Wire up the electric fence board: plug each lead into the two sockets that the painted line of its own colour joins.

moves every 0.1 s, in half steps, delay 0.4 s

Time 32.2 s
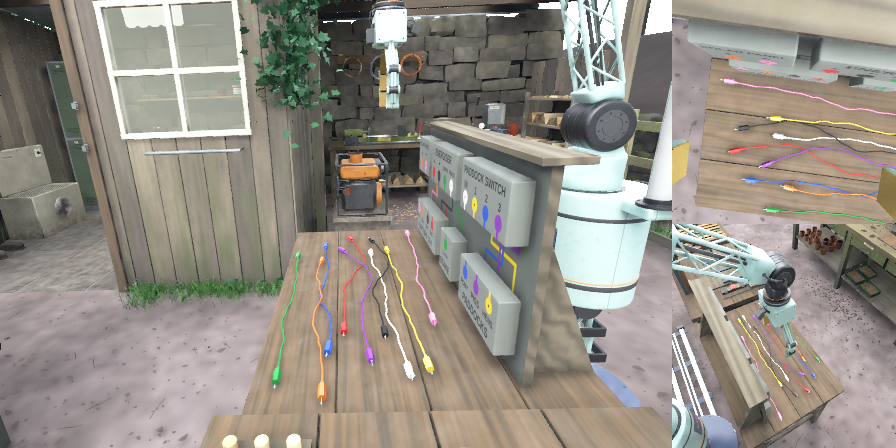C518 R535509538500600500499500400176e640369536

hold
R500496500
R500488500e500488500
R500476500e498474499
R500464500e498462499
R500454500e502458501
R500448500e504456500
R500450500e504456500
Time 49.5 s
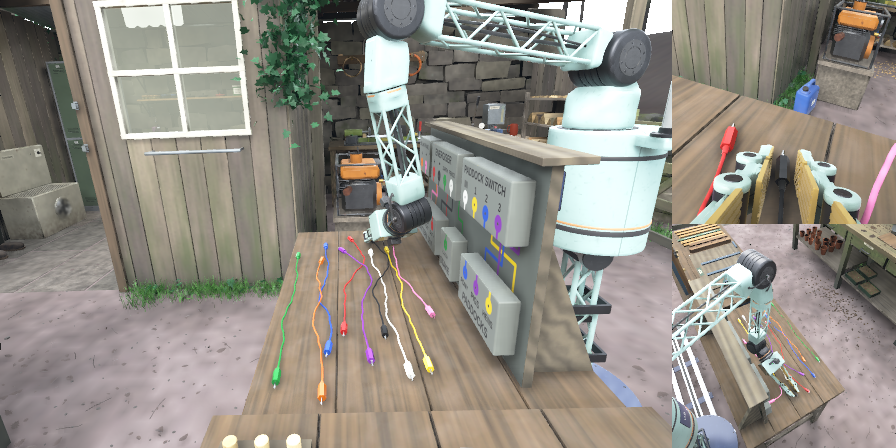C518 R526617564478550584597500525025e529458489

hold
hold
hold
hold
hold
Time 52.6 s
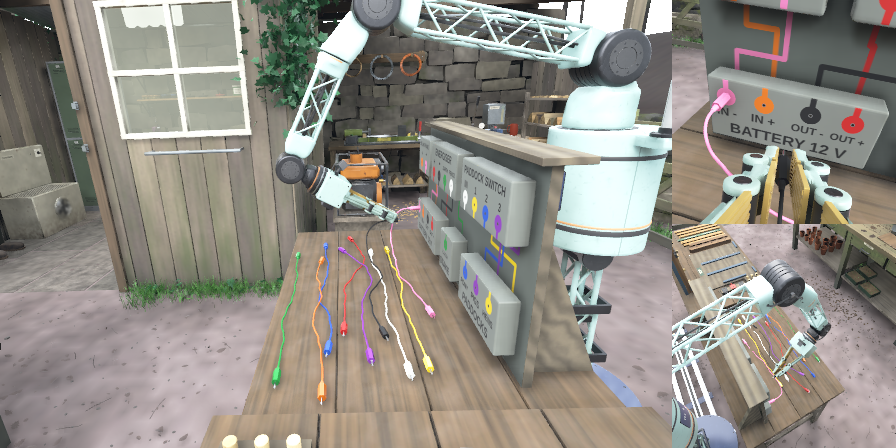C518 R537589538586550507507501400013e525445534

R511500498
hold
R500500500
hold
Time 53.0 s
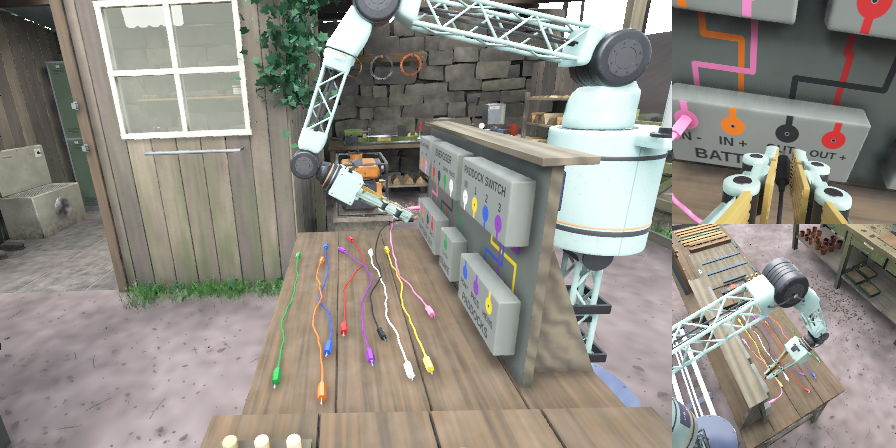C518 R549589536587550500499500400013e527440536

R509500499
R520500497
R522500498
R520498499
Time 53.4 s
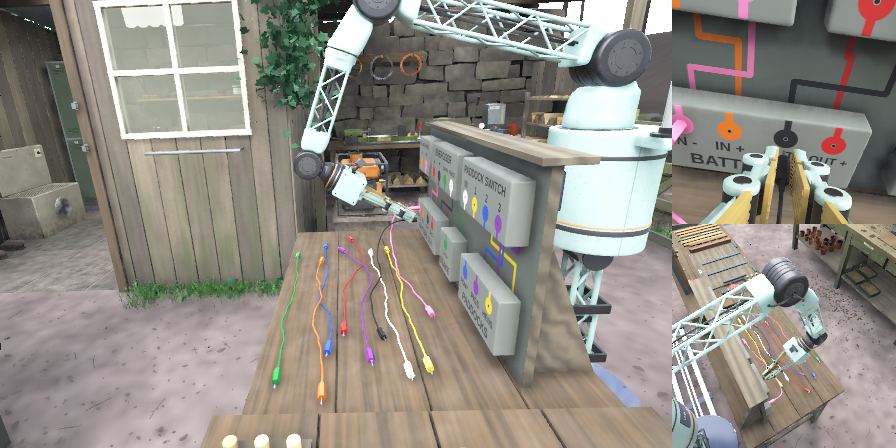C518 R549589536587550499499500400013e527440536

R515498499
R515500499
R515500499
R522500500
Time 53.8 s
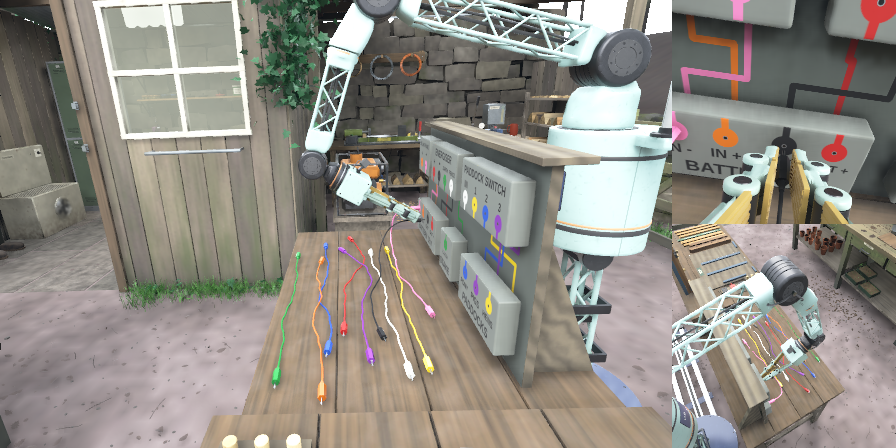C518 R553588535587550500500500400013e527438536

R528500500
R530500499
hold
hold
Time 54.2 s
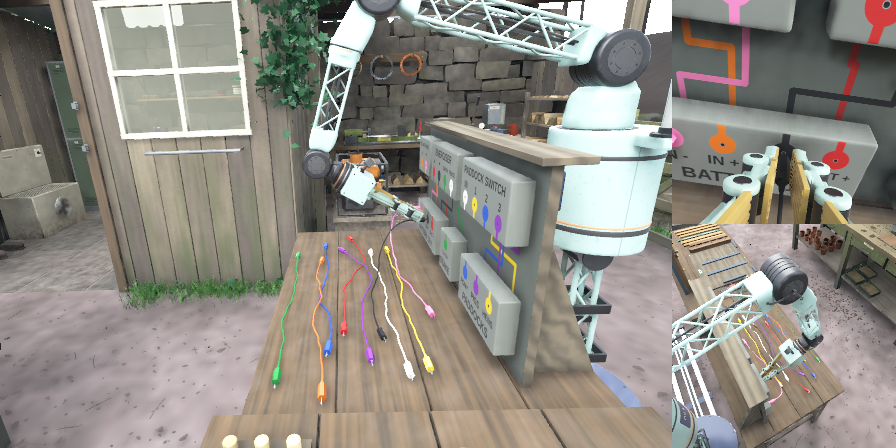C518 R556588535586550500500500400013e528436536

R509500499
R498500499
R496500499
hold
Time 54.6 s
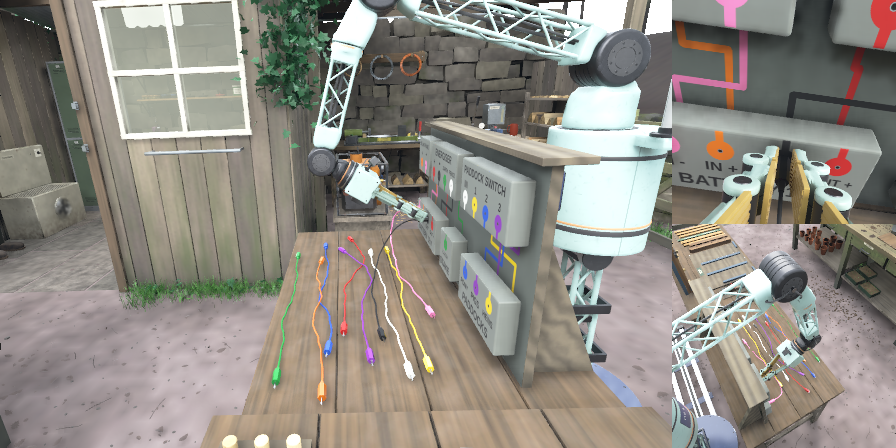C518 R558588536586552500500500400013e528434536

hold
R500500500
R500500500500500500500
hold
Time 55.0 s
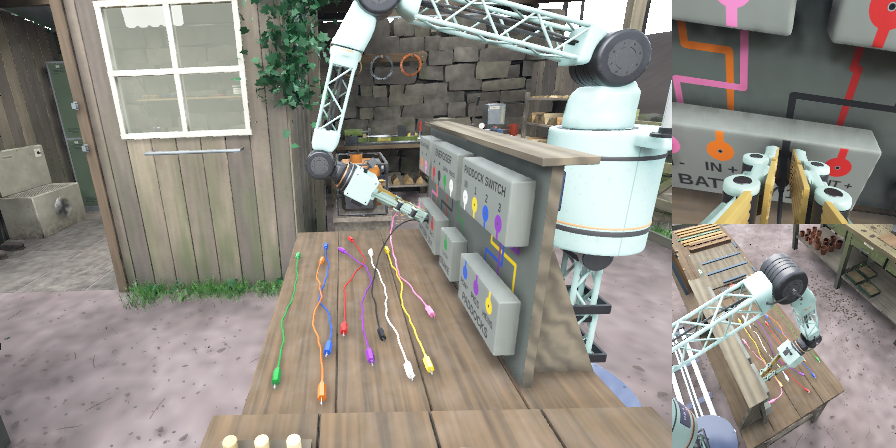C518 R558589536587549500500500400013e527437536

hold
R500500500500500500510
hold
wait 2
R492496499500500500520
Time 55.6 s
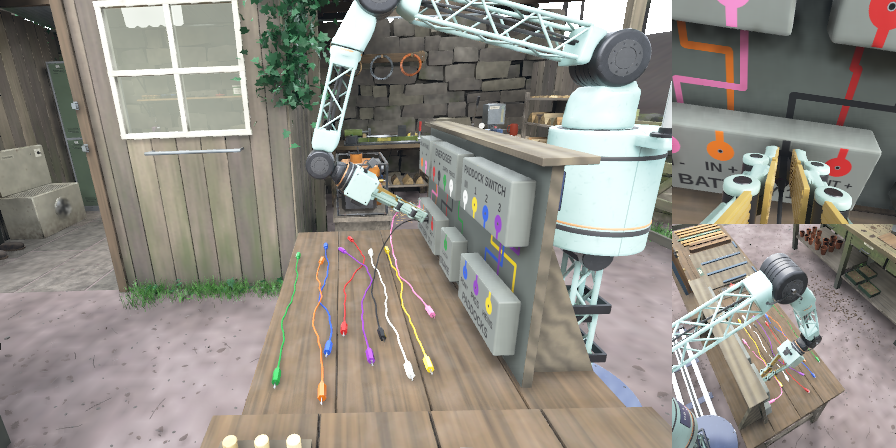C518 R558589536587550500500500400013e528436536

R467484498500502500500
R437474497500498500500
R407472492500486500500
R392476486500470500500
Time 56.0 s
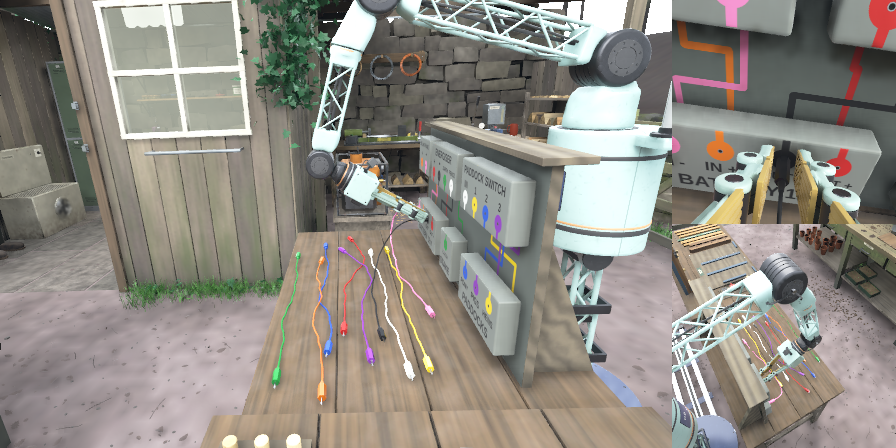C518 R558588536587550500500500400027e528436535

R391488482501454498500
R400496481501442498500
R409504480503438499500
R418508479502436501500
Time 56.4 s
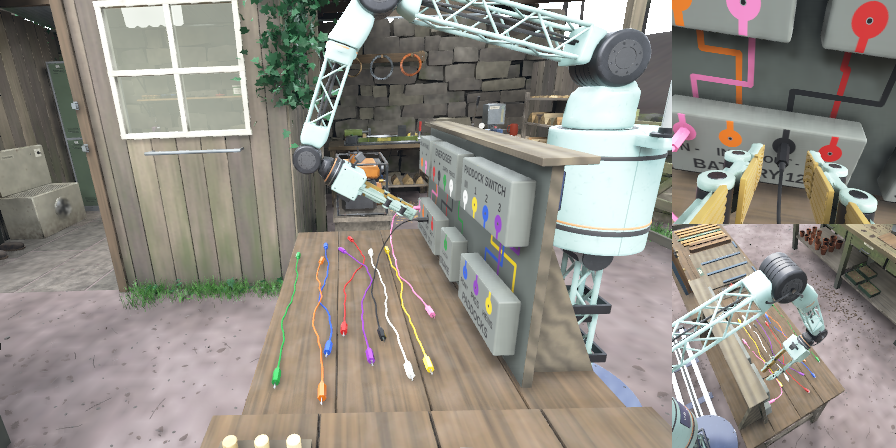C518 R542583534586551505506500400044e527438530

R422512481502436501500
R426514480502436501500
R425514482501434503500
R425516482501434503500
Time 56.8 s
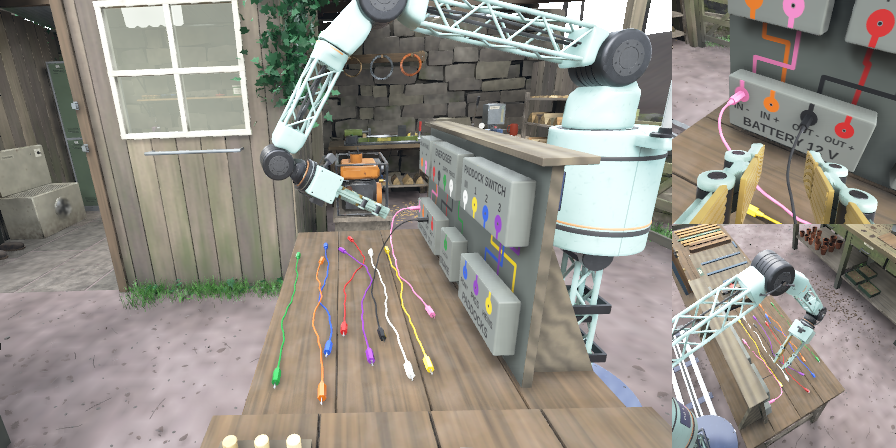C518 R522582531579550537543499410044e527447508

R424522480501434503500
R422532479501436503500
R423540477501438503500
R426550476500444504500
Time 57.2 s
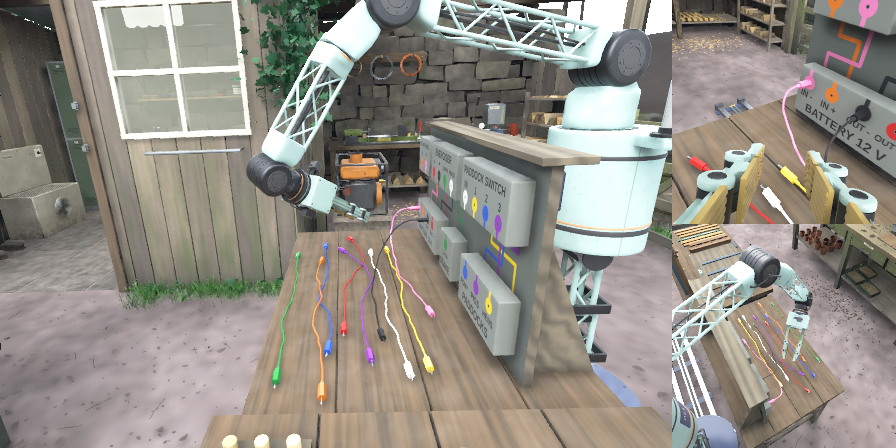C518 R506585527556550566577498437044e531451489

R437562474500460504500
R454566476499474504500
R470564482499486502500
R485548488499492502500
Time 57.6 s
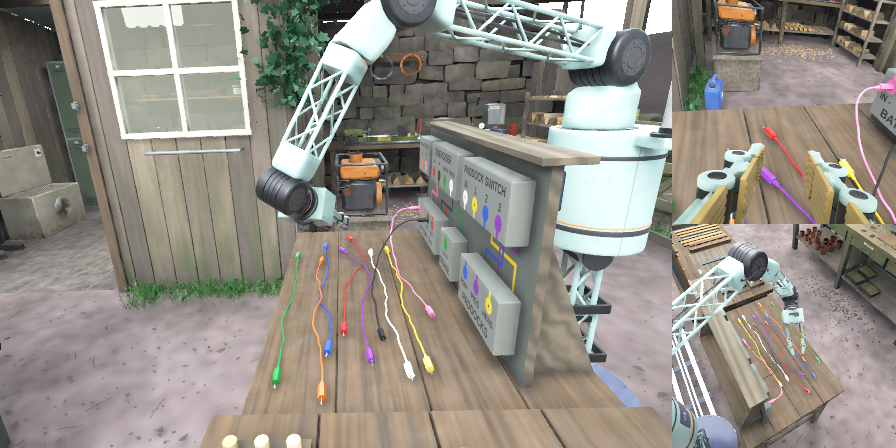C518 R490592522524550584596499474044e534455475

R494528493
hold
hold
R500500500
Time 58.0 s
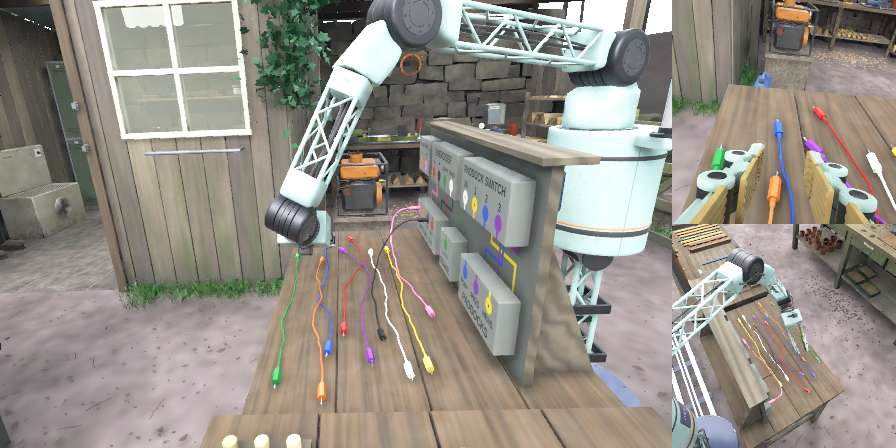C518 R481605518511549586599499488044e534468471

R500506504498500499477
R500518517500502500500
R498530527500504500500
R499534525
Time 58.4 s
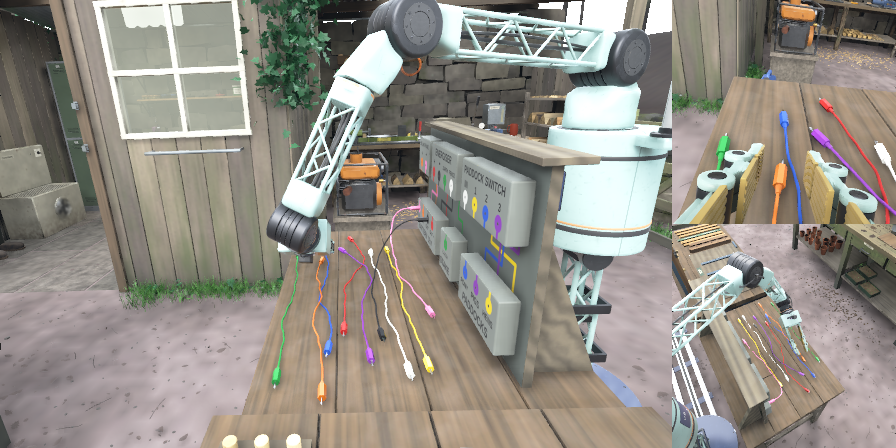C518 R481607517509550586599500489044e535468471

R500530517
R502526511499500502500
R499520508
hold
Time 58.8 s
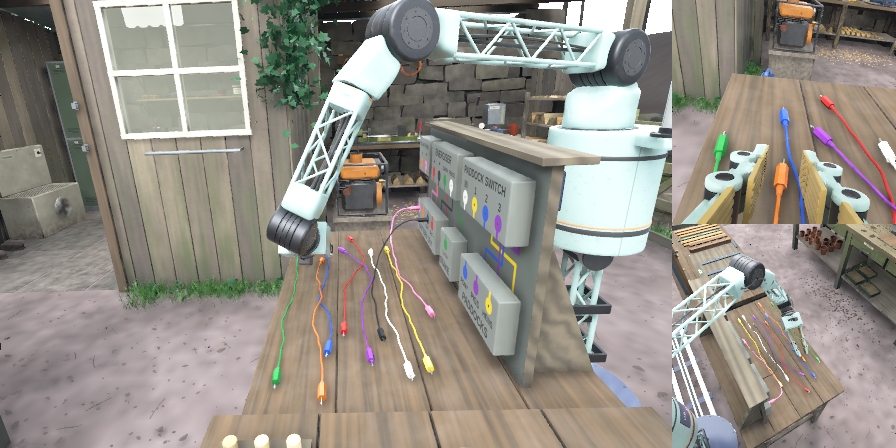C518 R481611521511550586599500487021e533473474

R500504500
hold
R500500500500500500479
hold
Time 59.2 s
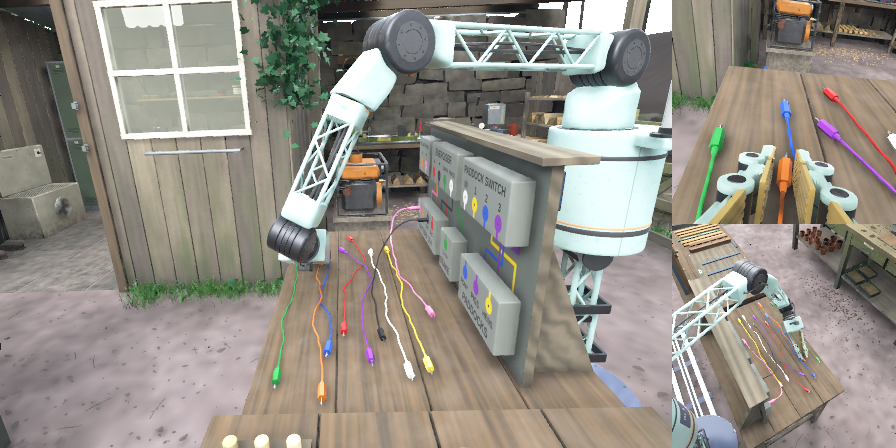C518 R481616523511550586599500487021e532476475

hold
hold
hold
hold
